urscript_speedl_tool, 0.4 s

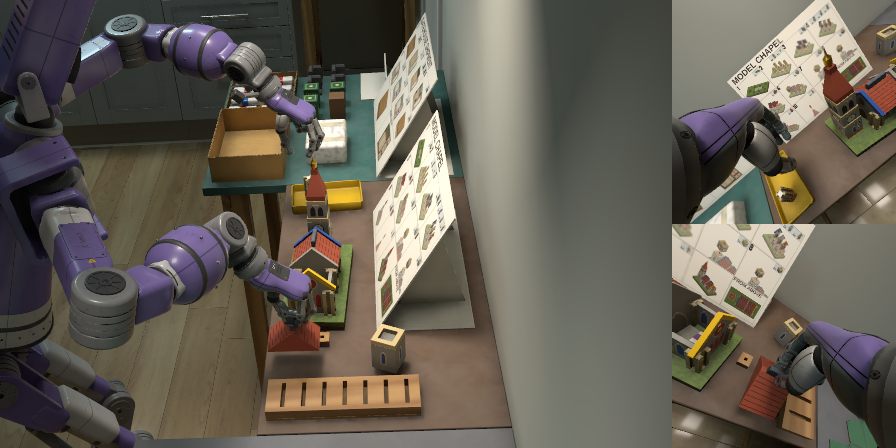R -147 1053 1232, 0 100 0, 100 0 -9, 2, tips 15 35 124, 24 51 125, 7 53 124, -10 33 67. L -143 955 1682, 0 100 0, -98 0 19, 28, tips 15 -25 124, 23 -68 126, 6 -69 125, -9 -40 66. Base. Camera 1166, -4 57 82, 100 7 0

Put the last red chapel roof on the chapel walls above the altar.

speedl(in_tool([0.117, 0.016, -0.197, -0.01, 0.01, 0.05]), a=5) # right
rq_move(255) # right
set_thumb([0.000, 0.000, 0.000]) # right
set_index([0.000, 0.000, 0.000]) # right
set_middle([0.000, 0.000, 0.000]) # right
set_ring([0.000, 0.000, 0.000]) # right
speedl(in_tool([0.000, 0.000, 0.000, 0.00, 0.00, 0.00]), a=5) # left
rq_move(181) # left
set_thumb([0.000, 0.000, 0.000]) # left
set_index([0.000, 0.000, 0.000]) # left
set_middle([0.000, 0.000, 0.000]) # left
set_ring([0.000, 0.000, 0.000]) # left
set_base([0.000, 0.000, 0.000])
